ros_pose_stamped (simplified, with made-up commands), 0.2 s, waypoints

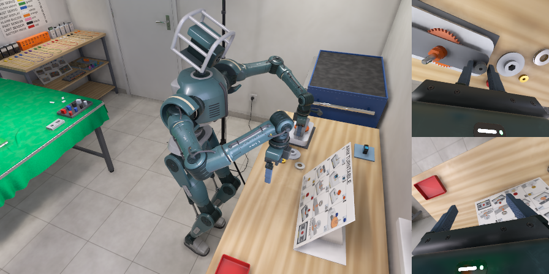R 487 -252 312, 0 0 -100, 0 100 0, 110. L 447 330 86, -1 0 -100, 18 -98 -1, 33. Base. Camera 669 -993 1037, -42 67 -61, 86 51 -3
right_pose: {position: {x: 0.4868, y: -0.2519, z: 0.3120}, orientation: {x: 0.000, y: 1.000, z: 0.000, w: 0.000}}
right_gripper: {position: 0.1100}
left_pose: {position: {x: 0.4471, y: 0.3297, z: 0.0860}, orientation: {x: -0.996, y: -0.090, z: 0.004, w: 0.002}}
left_gripper: {position: 0.0331}
base: {forward: 0.0000, left: 0.0000, turn_left: 0.000}

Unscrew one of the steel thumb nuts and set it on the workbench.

right_pose: {position: {x: 0.4870, y: -0.2519, z: 0.3119}, orientation: {x: 0.000, y: 1.000, z: 0.000, w: 0.000}}
left_pose: {position: {x: 0.4474, y: 0.3296, z: 0.0861}, orientation: {x: -0.988, y: 0.157, z: 0.004, w: 0.002}}
